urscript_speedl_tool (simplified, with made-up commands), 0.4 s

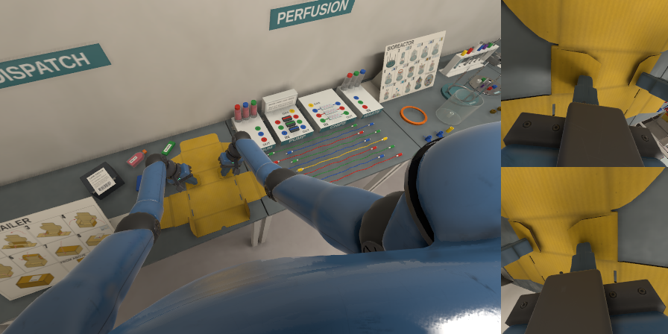R -125 866 490, -40 90 -14, 85 43 30, 0. L -258 865 444, 39 91 14, 86 -42 30, 0. Base. Camera 1668, 0 86 52, 100 0 0

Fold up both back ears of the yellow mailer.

right: speedl(in_tool([-0.001, -0.005, -0.093, -0.29, 0.01, -0.01]), a=5)
right: rq_move(255)
left: speedl(in_tool([-0.002, 0.004, -0.092, 0.27, 0.01, 0.01]), a=5)
left: rq_move(255)
set_base([0.000, 0.000, 0.000])
